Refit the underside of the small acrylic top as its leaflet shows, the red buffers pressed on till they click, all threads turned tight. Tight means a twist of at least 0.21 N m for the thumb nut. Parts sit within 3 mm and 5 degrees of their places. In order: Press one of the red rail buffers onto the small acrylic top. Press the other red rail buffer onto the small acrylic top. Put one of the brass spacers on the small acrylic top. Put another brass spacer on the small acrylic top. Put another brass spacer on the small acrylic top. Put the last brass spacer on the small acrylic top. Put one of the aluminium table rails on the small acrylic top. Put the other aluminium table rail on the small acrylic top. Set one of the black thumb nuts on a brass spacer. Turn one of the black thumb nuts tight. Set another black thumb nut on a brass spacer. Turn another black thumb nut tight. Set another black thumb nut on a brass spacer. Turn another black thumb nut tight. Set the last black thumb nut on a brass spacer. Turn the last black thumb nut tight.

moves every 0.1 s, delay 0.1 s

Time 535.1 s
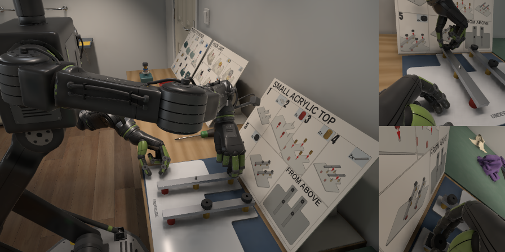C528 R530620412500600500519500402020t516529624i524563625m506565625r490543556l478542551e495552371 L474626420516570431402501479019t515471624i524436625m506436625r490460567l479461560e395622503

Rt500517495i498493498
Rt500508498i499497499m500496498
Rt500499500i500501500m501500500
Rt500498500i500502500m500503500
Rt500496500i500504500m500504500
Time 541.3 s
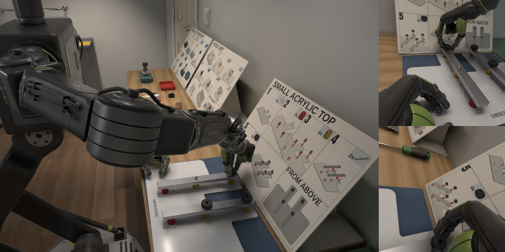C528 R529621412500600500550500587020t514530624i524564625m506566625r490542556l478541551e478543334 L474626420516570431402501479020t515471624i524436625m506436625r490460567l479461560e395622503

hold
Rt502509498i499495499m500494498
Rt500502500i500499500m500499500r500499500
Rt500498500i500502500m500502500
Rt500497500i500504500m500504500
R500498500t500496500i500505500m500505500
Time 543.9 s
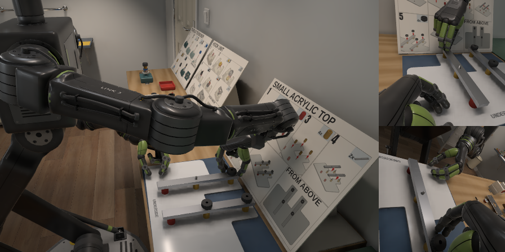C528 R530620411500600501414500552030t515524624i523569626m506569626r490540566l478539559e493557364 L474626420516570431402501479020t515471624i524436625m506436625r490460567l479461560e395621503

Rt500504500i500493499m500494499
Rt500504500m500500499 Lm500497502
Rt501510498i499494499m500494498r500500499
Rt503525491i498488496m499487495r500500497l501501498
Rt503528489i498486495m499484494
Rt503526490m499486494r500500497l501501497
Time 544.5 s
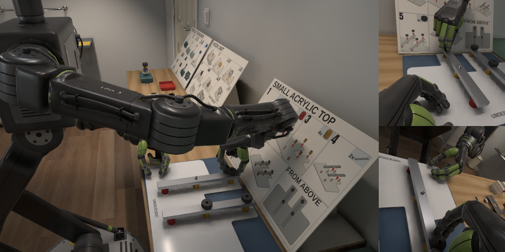C528 R530620411500600500414500552020t515529624i524563626m506565625r490540564l479539558e493557364 L474626420516570431402501479020t515471624i524436625m507436625r490460567l479461560e395621503

R499499501500511500500t502525491i498486495r500500497
R499499500500529500500t502523492m500486495r500500497l500500498e490499471
R500498500500539500500t503524492r500500497l500500498 Lm499497501
R500498500500541500500t505525490m499485494r500500497l500500498
R501498500501540500500t506526490i497486495l500501498e482494464
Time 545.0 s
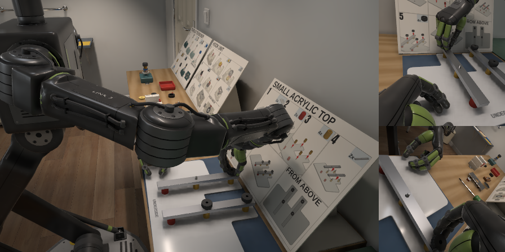C528 R530621411500600500444500583019t512530624i524562625m507565626r490540560l479540555e489557354 L474626420516570431402501479020t515471624i524436625m507435625r490460567l479461560e395622503

R501498500501537500500r500501497l500501498
R502498500500535500500t507524492i497487496l500501498
R502498500500533500500 Lm498498502
R502498500500530499500t509523492m500485494r499501499l500501498
R502498500500526499500t509522493i498488496m500486494
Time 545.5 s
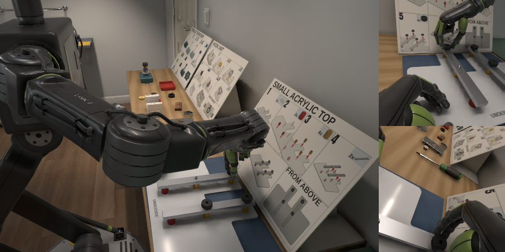C528 R529621411499600500506500600019t511530624i524562626m506565626r490541557l478541552e480554338 L474626420516570431402501479020t515471624i524436625m506435625r490460567l479461560e395622503

R503498499500521499500t510520493i498489496r499502499
R503498499500517500500t510519494i498490497m498487495
R503498499500511500500t511518494i497491497
R503498499500505499500 Lm500499501
Ri498492497
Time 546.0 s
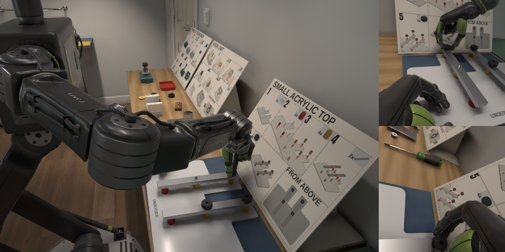C528 R528621412499600500534500594019t515530624i524561625m506566626r490542556l478542551e477552334 L474626420516570431402502479020t515471624i524436625m506435626r490460567l479461560e395622503

Rt507521493i498491497m499485494
hold
Rt503510497i499496498m500493497
Rt500499500i500501500m500501500
Rt500497500i500503500m500502500 Lm499499500
Rt500496500i499504500m500504500
Rt500493500i500508500m500505499r500499502l500499502 Lm499500500
Rt500495500i499508499m500503499r500499504l500499503 Lm499500501
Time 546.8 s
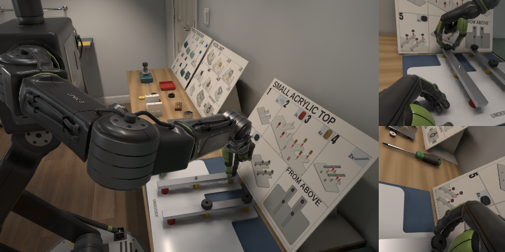C528 R529621412500600501535500594025t515527624i524565626m506569626r490542556l478542550e477552333 L474626420516570431402501479020t515471624i524436625m506435625r490460567l479461560e395622503

Rr501497505l501498506
Ri499502500m500499500r500499506l501499503
Ri500499501r500500504
Rr500501503l501499503
Rr500500502
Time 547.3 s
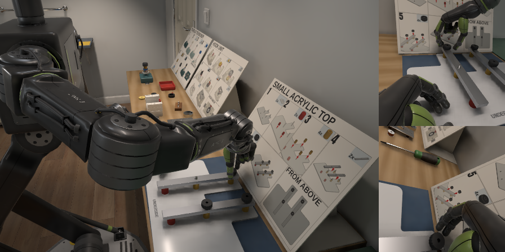C528 R530621411500600500535500594034t515522624i523572625m506571625r490540563l479540555e477551333 L474626420516570431402501479020t515471624i524436625m506436625r490460567l479461560e395622503

Rr500500502
Rt500499501i500501500m500502500r500500502l500500502 Lm499499502
R499493501500502501500t500498501i500502500r500500501 L501494502
R499485501501506503500e500492499 L505479503
R499483502503509506500e500491499 L510461504499499500500
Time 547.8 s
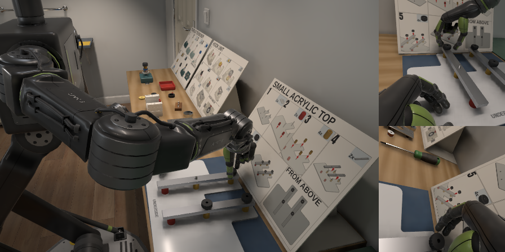C528 R530620411500600500536500593036t515521625i524572626m506572625r490540566l479539559e477551333 L474626420515571431402500479020t515471624i524436625m506435626r490460567l479461560e395622503

R498487505505512509500 L512450505m501501499
R497492506505514510500 L515448509498498500500e536496486
R496493507506515510500 L517450514498497500500e545491498
R496495508507515509500 L520458524498497499500m500500499e549484521
R496495509507514509500 L524468534497497499500e544477542
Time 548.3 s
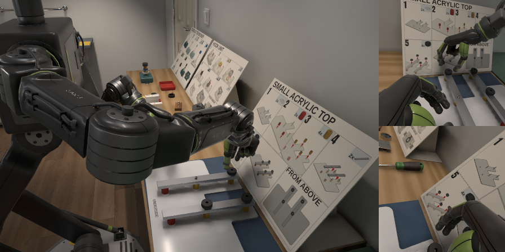C528 R528614414485598510557500582038t515520625i524573626m506573625r490540566l479539559e476548333 L481602424518569430403500476020t515471624i524436625m506436626r490460567l479461560e413619498

R495496508507514509500 L524481543497497499500e525479548
R495496508508515508500 L522492548497497499500e500489539
R494497507509515507500 L517499551497496499500e484496533
R494497507509514507500 L513500552497496499500
R494498507509514507500 L511500554498497499500
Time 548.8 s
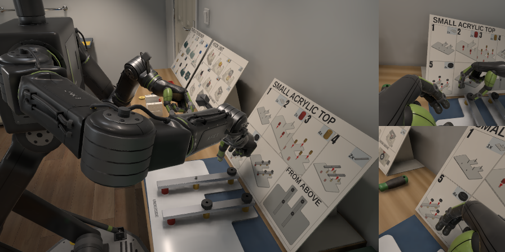C528 R526612419476592530578500563038t515520625i524573626m506573625r490540566l479539559e475549331 L494593447523565428405500470020t515471624i524436625m506436625r490460567l479461560e421612520

R495498508509515506500 L509501554498497499500
R495498508510515505500 L507501555497496499500
R494498508510515505500 L505501556497496499500
R493498508509513504500 L501500555498496499500
R493498508508510503500 L498500554498497498500
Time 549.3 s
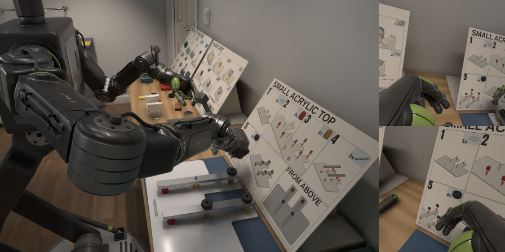C528 R524611424478582553592500539038t515520625i524573626m506573625r490540566l479539559e472550328 L499593477529561426407500464020t515471624i524436625m506436625r490460567l479461560e407605539

R495498506506507502500 L493501554498497498500
L487501553498497499500
R499499501 L485504544498498499500
L486509533499498500500
L491509520
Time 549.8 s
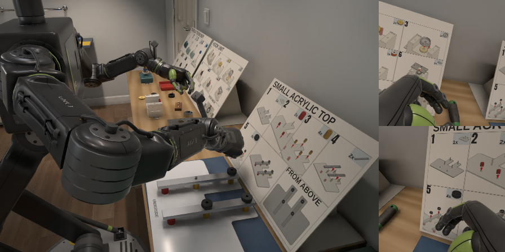C528 R522610427481577562596500529038t515520625i524573626m506573625r490540566l479539559e471552327 L495594505534558426409500459020t515471624i524436625m506436625r490460567l479461560e387594553

L496504507500500500500
L499500500
hold
hold
B500502500
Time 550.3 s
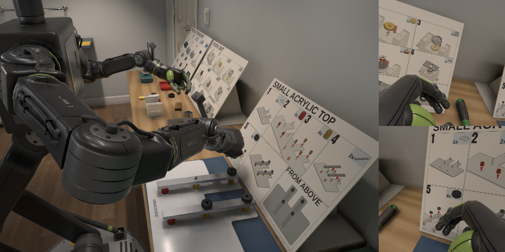C528 R522611427481577562596500529038t515520625i524573626m506573625r490540566l479539559e471552327 L493597511535558426409500458020t515471624i524436625m506436625r490460567l479461560e382591555

B499508500
B498517500
B496526500
B495533500
B495540500
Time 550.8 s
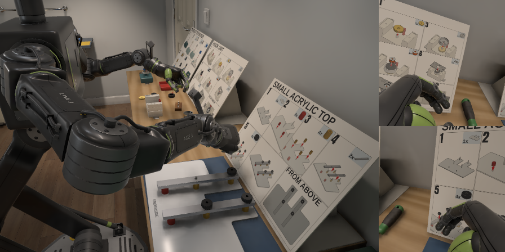C528 R519611434481576562596500529038t515520625i524573626m506573625r490540566l479539559e468552334 L490597518534558426409500458020t515471624i524436625m506436625r490460567l479461560e380591561

B494547500
B493552500
B493557500
B492561500
B491564500
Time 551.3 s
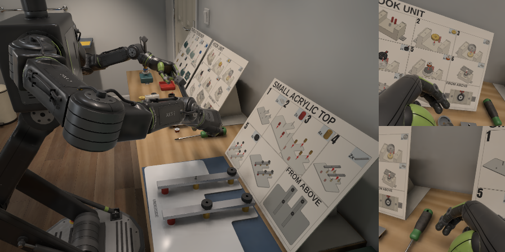C528 R509610461481576562596500529038t515520625i524573626m506573625r490540566l479539559e459552358 L480597544535558426409500458020t515471624i524436625m506436625r490460567l479461560e370591586

B491565500
B492566500
B492565500
B491564500
B492561500
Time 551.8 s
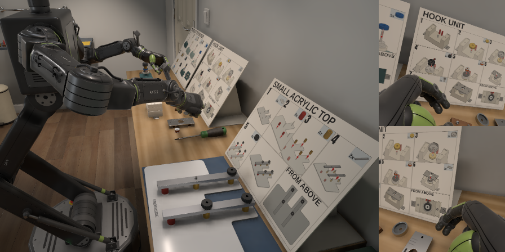C528 R496610495481577561596500529038t515520625i524573626m506573625r490540566l479539559e445552392 L466597579535558426409500458020t515471624i524436625m506436625r490460567l479461560e357591619

B493557500
B493553500
B493547500
B495541500
B496533500
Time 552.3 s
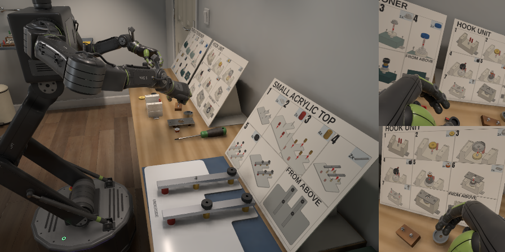C528 R485610522481577561596500529038t515520625i524573626m506573625r490540566l479539559e434552421 L455597606535557426409500458020t515471624i524436625m506436625r490460567l479461560e346591648

B496525500
B497518500
B499510499
hold
hold
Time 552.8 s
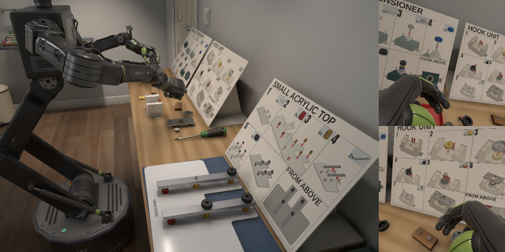C528 R481610532482577561596500529038t515520625i524573626m506573625r490540566l479539559e429552432 L452597616534557426409500458020t515471624i524436625m506436625r490460567l479461560e342592660

hold
hold
hold
R495488509498496499500
R491479517495492498500
